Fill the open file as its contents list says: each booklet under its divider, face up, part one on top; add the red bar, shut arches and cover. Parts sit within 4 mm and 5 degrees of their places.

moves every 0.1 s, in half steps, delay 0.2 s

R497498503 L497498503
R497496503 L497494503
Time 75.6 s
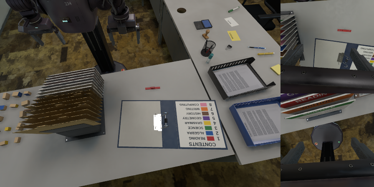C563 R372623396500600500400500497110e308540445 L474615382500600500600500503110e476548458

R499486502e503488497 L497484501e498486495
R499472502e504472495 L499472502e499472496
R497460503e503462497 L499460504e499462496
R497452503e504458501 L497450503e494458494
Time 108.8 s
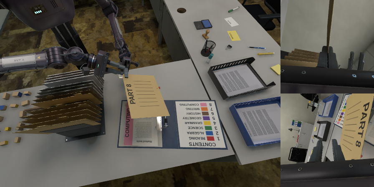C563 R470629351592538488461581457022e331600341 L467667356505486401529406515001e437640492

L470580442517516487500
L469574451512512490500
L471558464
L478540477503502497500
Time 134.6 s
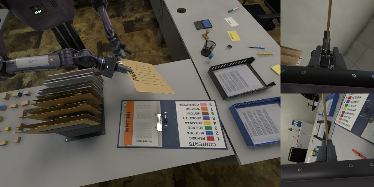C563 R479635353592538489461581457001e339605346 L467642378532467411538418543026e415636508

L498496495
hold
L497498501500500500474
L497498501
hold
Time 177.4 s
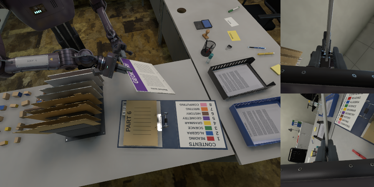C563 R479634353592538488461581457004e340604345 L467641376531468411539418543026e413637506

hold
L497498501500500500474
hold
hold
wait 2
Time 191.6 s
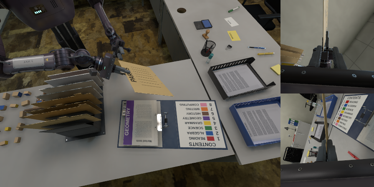C563 R478634352591539487460580455001e339607347 L463646389531467411538418544025e407632515

R496498501
hold
hold
hold
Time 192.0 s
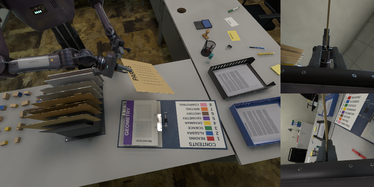C563 R479635353592538488461581457001e339608347 L463646389531467411538418543025e407632515

R498496499 L497500501
R497496497 L496500501
hold
hold
hold
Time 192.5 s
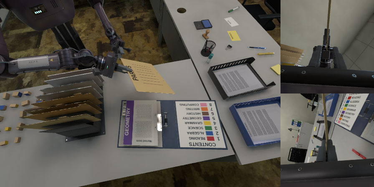C563 R479635353592538488461581457001e339608347 L463646389531467411538418544025e407632514

L504492484499500502500
L508486467
L512482455
L514482454
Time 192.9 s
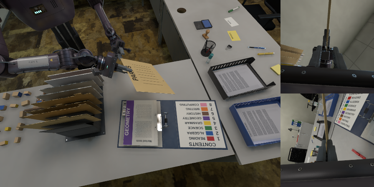C563 R479634353592538488461581457001e339608347 L464644385532467411539419544025e408634512

L512484460
L507486469
L502492482502500501500
hold
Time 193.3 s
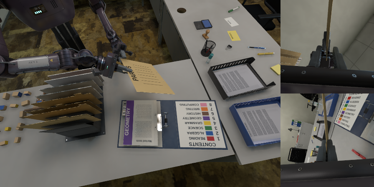C563 R479635353592538488461581457001e339608347 L467641376532467411539419544025e411638506

hold
L497498501500500500474
L497498501
hold
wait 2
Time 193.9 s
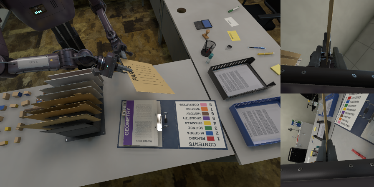C563 R479635353592538488461581457001e339608347 L467641376532468411539419543025e412639505

hold
hold
hold
R497498501501500498521
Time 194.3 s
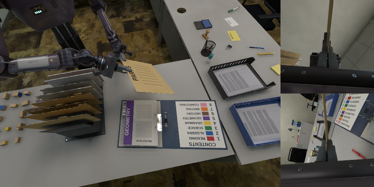C563 R479634353592538488461581457001e339608347 L467641376532468411539419543001e412639505

hold
hold
hold
hold
hold
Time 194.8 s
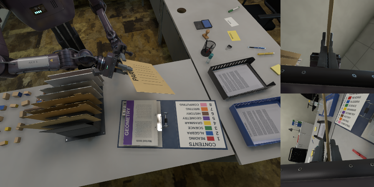C563 R479634353592537488461582457022e339608347 L467641376532468411539419543001e412639505

R496496501
R487492500 L504500501
R475486498 L509504503
R464480493 L515508505
R460476492 L516512502501502498500
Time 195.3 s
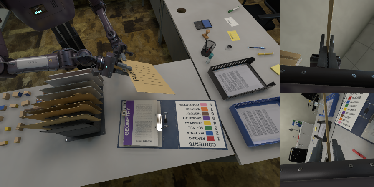C563 R477633353592537488461582457022e337608347 L469642376532468411539419543001e412639505

R466480494 L506528483506506494500
R477488498 L495544462510512489500
R490494498 L486562444516518485500
L481572434521522482500
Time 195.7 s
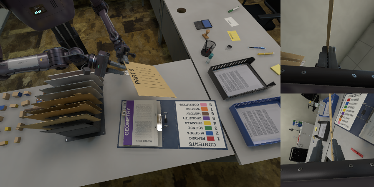C563 R470629351592537488461582457022e330607345 L470648372526471408538415538001e418640502

L480576431523522483500
L479576433521522482500
L477578434521522482500
L476580438521520484500
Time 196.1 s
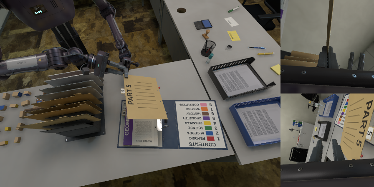C563 R470629351592537488461582457022e330607344 L467665357507484402531407517001e433642491

L472580443516516486500
L469576451512512490500
L471558464508506495500
L477538477503502497500
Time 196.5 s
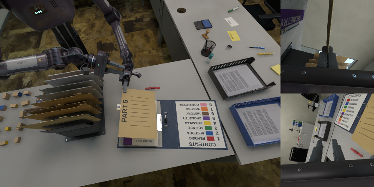C563 R470629351592537488461582457022e330607344 L461685343493497400523403501001e441642475

L486520491
hold
hold
hold
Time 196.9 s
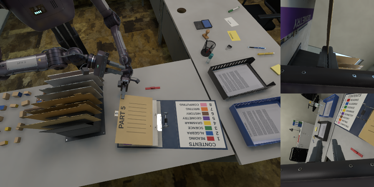C563 R470629351592537488461582457022e330607344 L459689341492498400522402500001e440643470

R497498501
hold
R499500496497498501491 L504498499
R504506484493490502500e506484494 L517498500
R506510472489482502500e508476490 L525498501
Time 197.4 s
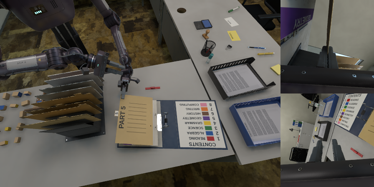C563 R470629351592538489461581456022e330607344 L459689341493498400522402500001e440643470

R506510460486474503500 L530500500
R499506455486470503500 L526502499
R488498455485468505500 L515506501
R475490457485468507500 L504510501
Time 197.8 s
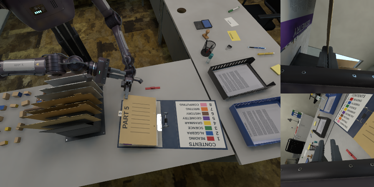C563 R471632341592540504470575440013e331601342 L466690341492498400522402500001e443641467

R466482460485470507500 L499510502
R455480465484470509500 L497512501
R447478470483470511500 L497518501
R439478476483470513500e491438484 L496520501
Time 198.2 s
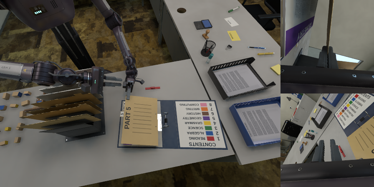C563 R464628333586547519482565426013e330592339 L466693341493498400521402500001e443641465

R430480477484472515500 L497526501501500503500
R421482482483472517500 L500524500
R415486488482474519500
R408488496481474519500
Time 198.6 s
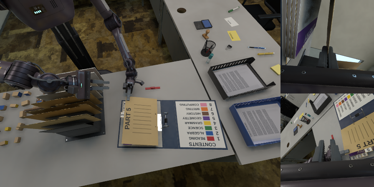C563 R450625328577557529491555417013e325580336 L466698341493498400522402500001e443641460

R403492503481476519500
R400500506480476520500
R397506508481478523500e463454502 L497498501
R394510511481478523500
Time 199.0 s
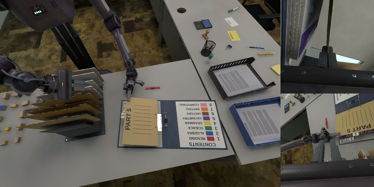C563 R427623327560574532501539408013e316570335 L466698340493498400522402500001e443641460

R391514514479478522500
R392522516479480524500
R393528519479482522500
R401540522480484520500
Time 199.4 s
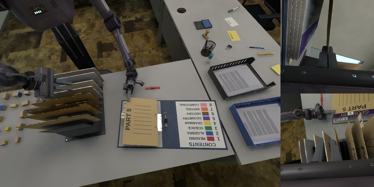C563 R407626329544585528509527404013e305563336 L466698340493499400522403500001e443641460

R412552521482486519500
R436554519488488515500e479500505
R463548514493494508500
R486532510497498503500
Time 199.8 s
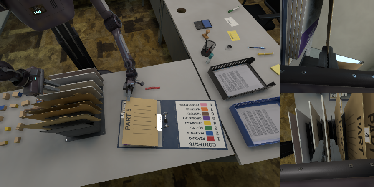C563 R387638333529593521517516403013e296562338 L466698340493499400522403500001e443641460

R495514507
hold
R499498502
hold
